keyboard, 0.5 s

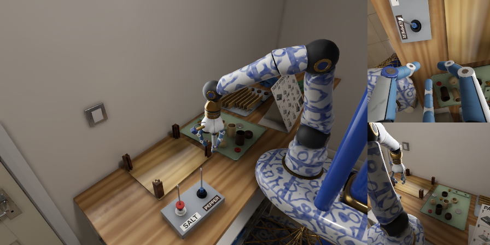R 84 588 684, 0 100 0, -7 0 100, 42, tips 0 -29 147, 25 14 147, -25 14 147. Base. Camera 812, -3 56 83, 100 6 0

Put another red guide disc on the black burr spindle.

> d67 f43 w83 e3
